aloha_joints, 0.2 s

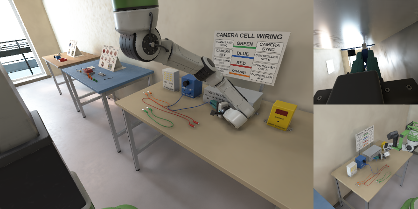R joints 3 66 130 53 -33 -112 -55, 847 -17 45, 46 89 -6, 0 -7 -100, 11. Torso joints 557. Base. Camera -10 -462 595, 55 66 -51, 73 -68 -8
[0.051, 1.148, 2.272, 0.926, -0.568, -1.951, -0.958, 0.12, 0.557, 0.000, 0.000, 0.000]

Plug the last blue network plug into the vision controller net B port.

[0.059, 1.147, 2.268, 0.899, -0.566, -1.933, -0.942, 0.00, 0.557, 0.000, 0.000, 0.000]
